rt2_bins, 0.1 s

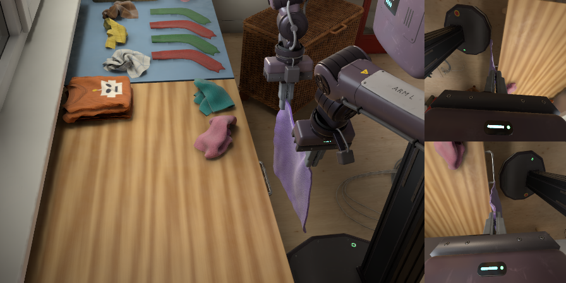R 313 -96 1017, 0 17 -98, -100 0 0, 3. L 314 129 1030, 0 -26 -97, 100 0 0, 3. Base. Camera 645 842 1717, -12 -75 -65, -99 13 3

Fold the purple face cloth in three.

0 127 128 122 128 128 128 243 127 128 122 128 128 128 254 128 128 128
